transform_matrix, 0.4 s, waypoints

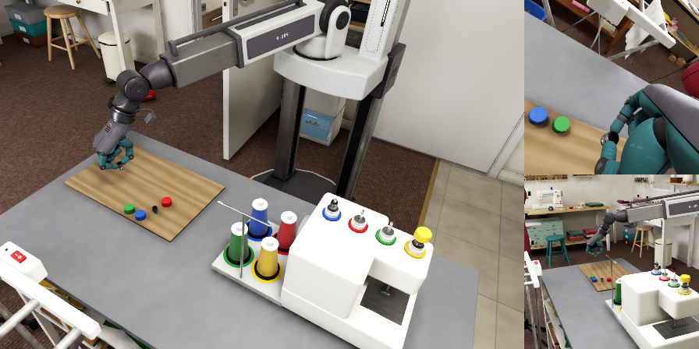R 750 -213 126, -11 3 -99, 97 -19 -12, 0, tips 18 34 104, 19 60 105, 7 33 73, -8 29 66, -17 31 59. Base. Camera 1201 523 798, -65 -39 -65, -56 82 6
matrix: 0.197 0.974 -0.112 0.750 0.980 -0.195 0.030 -0.213 0.007 -0.116 -0.993 0.126; gripper: 0.000; thumb: 0.018 0.034 0.104; index: 0.019 0.060 0.105; middle: 0.007 0.033 0.073; ring: -0.008 0.029 0.066; little: -0.017 0.031 0.059
base: 0.000 0.000 0.000

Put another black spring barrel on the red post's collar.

matrix: -0.021 0.994 -0.103 0.714 1.000 0.022 0.015 -0.069 0.018 -0.103 -0.995 0.170; thumb: 0.017 0.035 0.102; index: 0.020 0.055 0.102; ring: -0.008 0.029 0.065; little: -0.016 0.031 0.059
